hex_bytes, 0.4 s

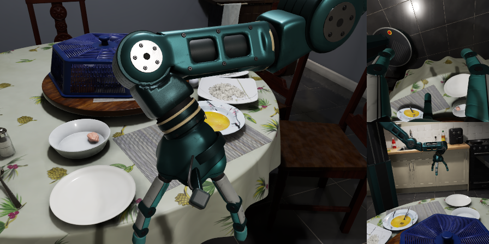R 15 365 330, 0 100 0, -91 0 42, 148, tips 0 -84 153, 73 42 153, -73 42 153. Camera 549, 1 52 85, 100 -2 0

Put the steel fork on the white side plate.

7D381380E7898A983906580084D8007C07DA8008407DA800
